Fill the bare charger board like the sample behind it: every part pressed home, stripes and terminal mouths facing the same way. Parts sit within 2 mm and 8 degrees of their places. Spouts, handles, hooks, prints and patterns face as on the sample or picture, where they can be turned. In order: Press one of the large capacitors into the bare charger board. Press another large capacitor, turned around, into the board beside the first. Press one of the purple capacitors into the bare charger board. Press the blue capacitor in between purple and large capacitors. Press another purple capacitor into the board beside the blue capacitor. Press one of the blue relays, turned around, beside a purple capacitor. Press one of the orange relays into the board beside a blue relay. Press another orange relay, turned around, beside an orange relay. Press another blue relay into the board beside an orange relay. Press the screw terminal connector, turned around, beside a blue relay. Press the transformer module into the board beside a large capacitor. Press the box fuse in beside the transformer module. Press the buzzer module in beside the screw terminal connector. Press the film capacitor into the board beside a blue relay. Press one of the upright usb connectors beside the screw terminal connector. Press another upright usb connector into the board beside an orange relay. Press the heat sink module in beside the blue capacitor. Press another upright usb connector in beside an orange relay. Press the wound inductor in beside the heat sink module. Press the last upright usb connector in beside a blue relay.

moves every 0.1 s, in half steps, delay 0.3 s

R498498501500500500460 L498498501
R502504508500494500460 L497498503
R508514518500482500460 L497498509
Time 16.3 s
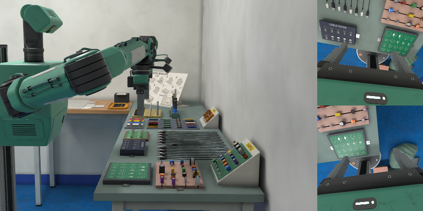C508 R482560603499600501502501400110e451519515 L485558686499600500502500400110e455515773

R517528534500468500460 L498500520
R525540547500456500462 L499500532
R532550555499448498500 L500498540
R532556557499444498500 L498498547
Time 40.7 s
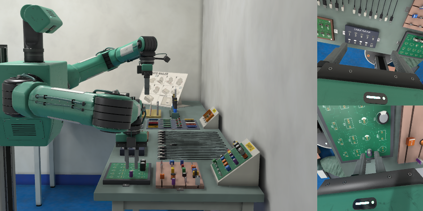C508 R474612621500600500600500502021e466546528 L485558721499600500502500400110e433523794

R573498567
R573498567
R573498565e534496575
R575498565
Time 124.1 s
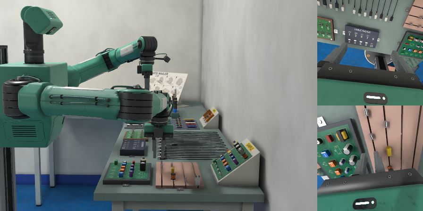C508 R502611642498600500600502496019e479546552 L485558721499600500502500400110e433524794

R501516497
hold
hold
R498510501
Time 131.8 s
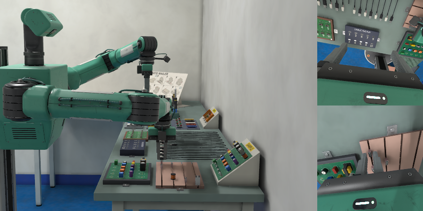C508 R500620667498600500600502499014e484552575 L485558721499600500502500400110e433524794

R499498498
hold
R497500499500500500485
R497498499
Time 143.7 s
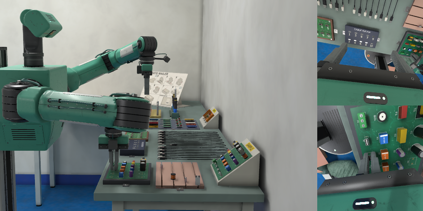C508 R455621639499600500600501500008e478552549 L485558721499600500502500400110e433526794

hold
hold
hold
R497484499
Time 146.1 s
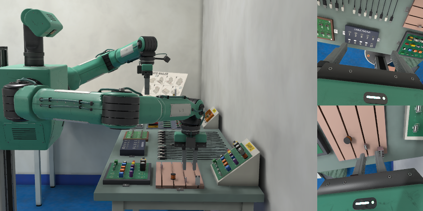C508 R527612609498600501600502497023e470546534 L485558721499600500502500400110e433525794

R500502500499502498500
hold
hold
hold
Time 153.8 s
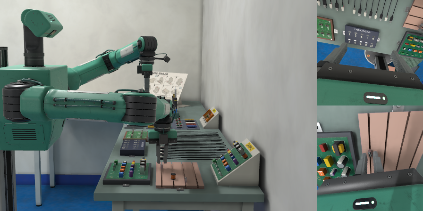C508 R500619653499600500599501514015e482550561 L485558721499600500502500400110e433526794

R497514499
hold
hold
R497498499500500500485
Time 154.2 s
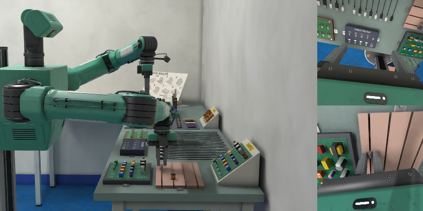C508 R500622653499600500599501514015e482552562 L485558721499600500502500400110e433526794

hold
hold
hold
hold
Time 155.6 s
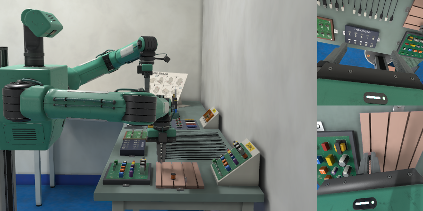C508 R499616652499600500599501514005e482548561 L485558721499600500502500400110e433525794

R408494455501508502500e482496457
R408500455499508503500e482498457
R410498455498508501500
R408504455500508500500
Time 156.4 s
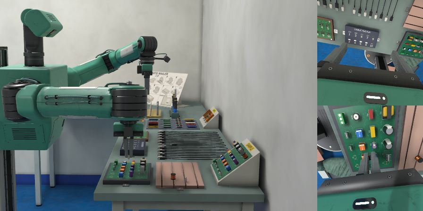C508 R464609634500600500600500503005e474543541 L485558721499600500502500400110e433526794

R487532493500502500500
R497516499
hold
hold
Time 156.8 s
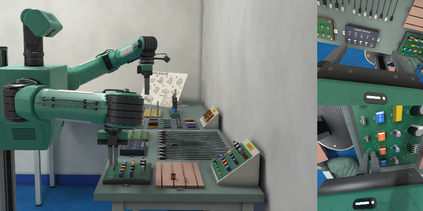C508 R455616629499600499600501500005e473549539 L485558721499600500502500400110e433526794

hold
R497504499
R497508499
R499508498
R497508497
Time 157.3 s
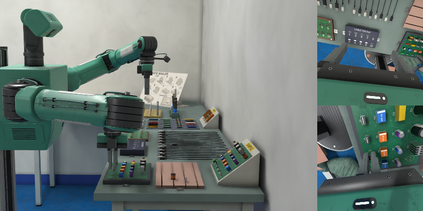C508 R455618629499600499600501499005e473550539 L485558721499600500502500400110e433526794

R497512499
R499516503
R498522501
R497528499
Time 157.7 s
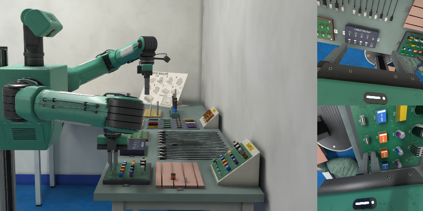C508 R455619629499600499600501499005e473550538 L485558721499600500502500400110e433526794

R497528499
hold
hold
R497510499500500500500e501502502
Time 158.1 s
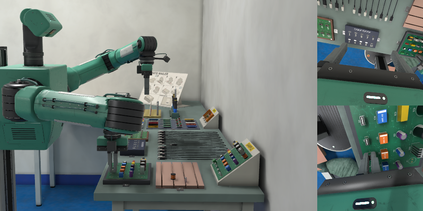C508 R455621629499600499600501499006e473551539 L485558721499600500502500400110e433526794

R497500499500500500510e501492504
R497498499500500500509e500498500
hold
hold
hold
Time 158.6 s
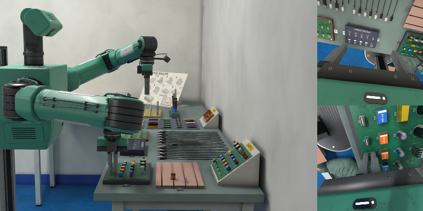C508 R455621629499600499600501499014e473550539 L485558721499600500502500400110e433525794

hold
R500484500
R500470500
R508460498
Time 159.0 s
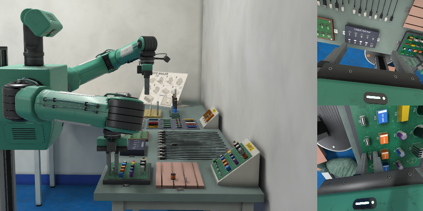C508 R455621629499600499600501499014e473551539 L485557721499600500502500400110e433525794

R523462495500500500511
R557474488
R584490482
R596498478e486496475
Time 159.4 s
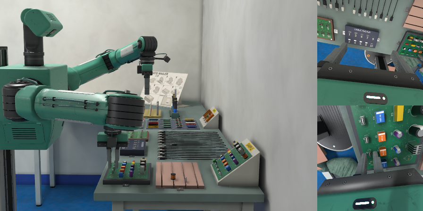C508 R456614629499600499600501499014e472546538 L485558721499600500502500400110e433525794

R598498480e491494486
R600498479e495494489
R597498480502500499500
R597500480
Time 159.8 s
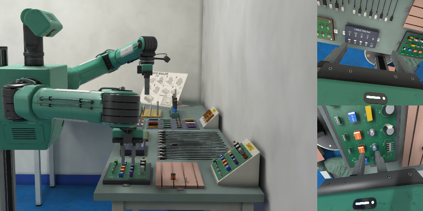C508 R472612626499600499600501499025e470545534 L485558721499600500502500400110e433526794

R597502480
R589506483
R573514486
R545520490
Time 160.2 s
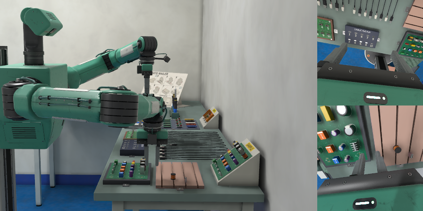C508 R494612622498600500600502499025e469545533 L485558721499600500502500400110e433525794

R520522496
R504514499
Re503498503
hold
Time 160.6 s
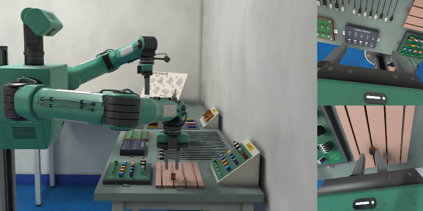C508 R511616619499600500600501499025e471548535 L485558721499600500502500400110e433525794

hold
R498510501
R498522501
R497524499
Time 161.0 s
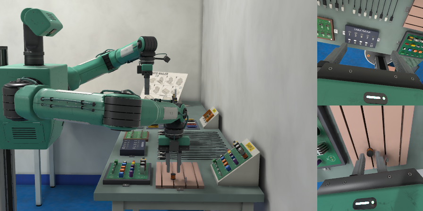C508 R511617619499600500600501499025e471548535 L485558721499600500502500400110e433525794

R499518498
R499508498
R497502499
hold
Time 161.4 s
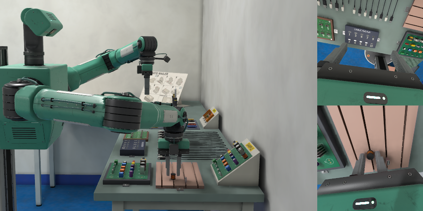C508 R511621620499600500600501499025e471550536 L485558721499600500502500400110e433525794

R497498499500500500474
hold
hold
hold
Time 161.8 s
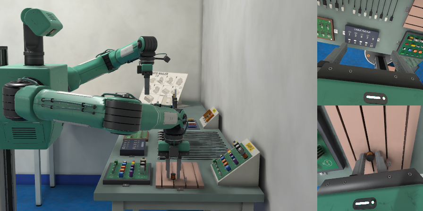C508 R511622620499600500600501499025e471550536 L485558721499600500502500400110e433525794

hold
hold
R497486499
R494472500500498500500
R471466501500494500500
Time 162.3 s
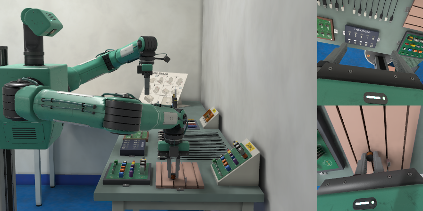C508 R511622620499600500600501499016e471550536 L485558721499600500502500400110e433525794

R446470500500486500500
R422482499500478500500e486486477 Le503500497
R408492500500474500500e484492476
R406498500501476502500e487498479
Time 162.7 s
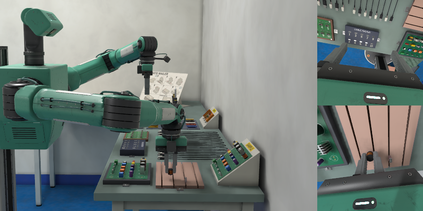C508 R505616620499600500600501505016e470548533 L485558721499600500502500400110e433525794

R418502499501480502500e489500487
R444508501501486502500e496506493
R468514499e498512501
R489506499500498500500
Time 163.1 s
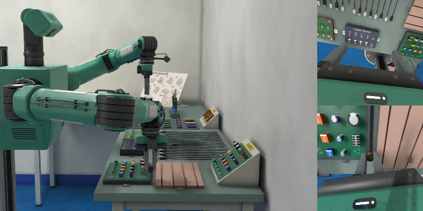C508 R486615619500600500597500522016e467546529 L485557721499600500502500400110e433524794

hold
hold
hold
R497504499
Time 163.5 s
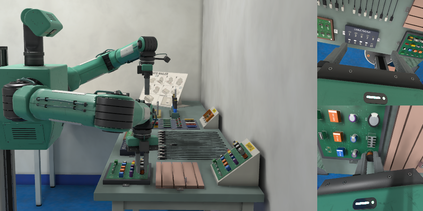C508 R482618619499600500597501525016e466547528 L485558721499600500502500400110e433525794

R497508499
R499510498500504500500
R499510498500512500500
R497510499500530500500
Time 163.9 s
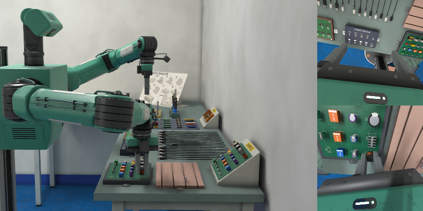C508 R482619619499600500597501525016e466548528 L485558721499600500502500400110e433525794

R497510499500548500500
R497512499500556500500
R497516499500556500500
R497524499500536500500
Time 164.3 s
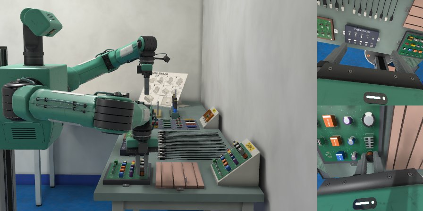C508 R482619619500600500600500504016e466549528 L485558721499600500502500400110e433525794

R497532499e503510503
R497532499e503508503
R497526499501500502500e501516504
Re501512502
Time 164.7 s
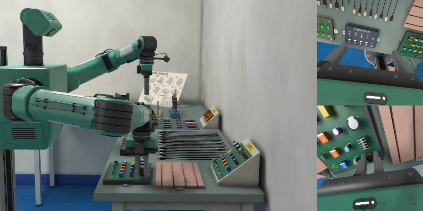C508 R482620619500600500598500479016e466550528 L485557721499600500502500400110e433525794

hold
hold
R497508499
R498500501500500500510
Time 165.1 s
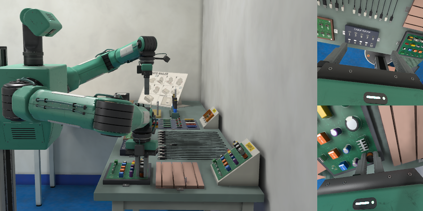C508 R482621619500600500598500479016e466550528 L485558721499600500502500400110e433525794

R498498501
hold
hold
hold
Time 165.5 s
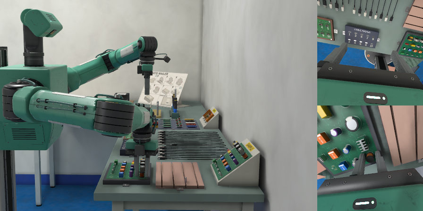C508 R483621619499600500598501479026e466550528 L485558721499600500502500400110e433525794

hold
hold
R497484499
R497470499
R504456499
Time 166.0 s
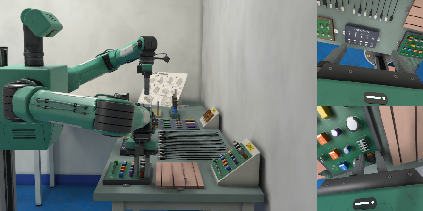C508 R482621619499600500598501479026e467550528 L485557721499600500502500400110e433525794

R513452496500498500489
R543464491500494500500
R573482486500490500500
R590494480500486500500e508496512
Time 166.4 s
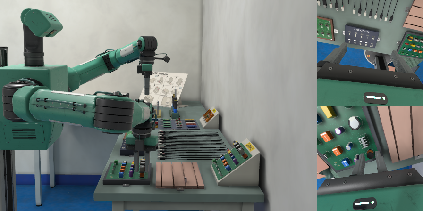C508 R483616619500600500598500479026e466547528 L485558721499600500502500400110e433525794

R594498479500484500500e512498517
R594500479500484500500e512498517
R592506480499486498500
R580518481499488498500
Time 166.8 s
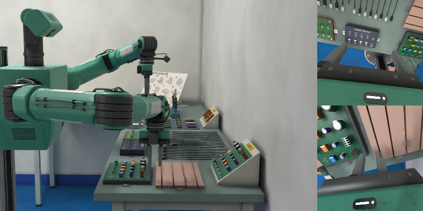C508 R499611616499600500599501488015e467545529 L485558721499600500502500400110e433525794

R562530485499490498500
R535534491499494498500
R512528498
R500514500
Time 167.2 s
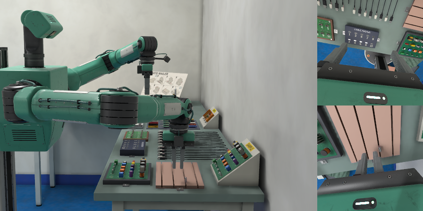C508 R517613613498600500600502497015e469546533 L485557721499600500502500400110e433526794

R497502499
hold
hold
R499508498
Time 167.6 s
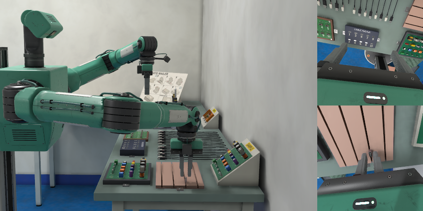C508 R522619612499600500600501500015e471549535 L485558721499600500502500400110e433526794

R499518498
R498520501
R498514501
R497506499
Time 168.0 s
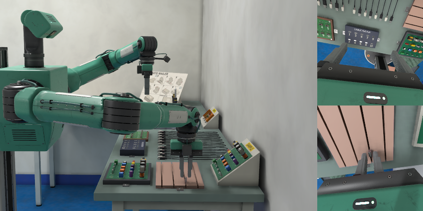C508 R522621612499600500600501500015e471550535 L485558721499600500502500400110e433526794

hold
hold
R500498500500500500485
hold
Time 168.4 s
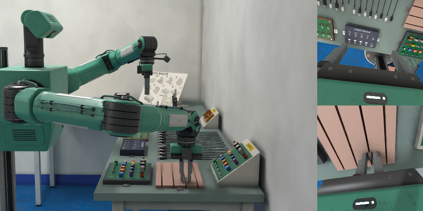C508 R522623612499600500600501500015e471552535 L485558721499600500502500400110e433526794

hold
R497500499
hold
hold
R497492499
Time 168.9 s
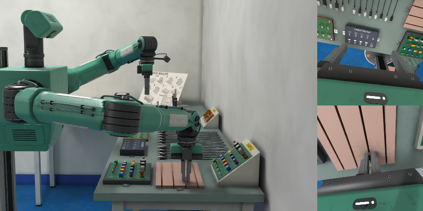C508 R522623612499600500600501500005e471552535 L485558721499600500502500400110e433526794

R497486499
R498476501
R494470500
R479462500
R459458504
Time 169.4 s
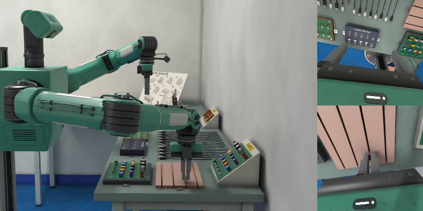C508 R522621612499600500600501500005e471551535 L485558721499600500502500400110e433526794

R432466509e488482483
R409480512501500502500e485488478
R401492510e481494474
R399498511e485498479 Le503502497
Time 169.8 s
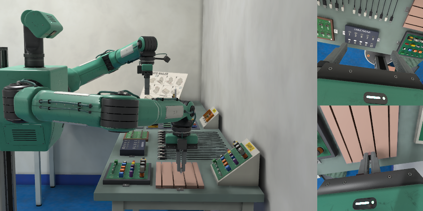C508 R513612613500600500600500500005e469547531 L485558721499600500502500400110e433526794

R397500511e488500483
R397498513e492498488 Le504494499
R397502511e493502492
R397500511e496506495
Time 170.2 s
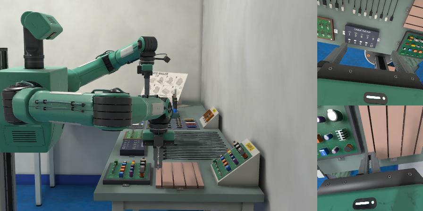C508 R492611615499600500600501500005e465545526 L485557721499600500502500400110e433525794

R397496513e501500504
R399500513 Le504500499
R413510510
R432520509
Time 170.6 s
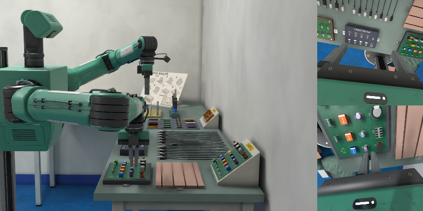C508 R470611618499600500600501500005e464545525 L485558721499600500502500400110e433526794

R459530504
R485526500
R496518499
hold
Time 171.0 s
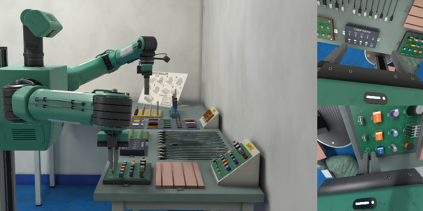C508 R455615619499600500600501500005e466547527 L485558721499600500502500400110e433526794

hold
hold
R499502498
R501506496499502498500
R499508496
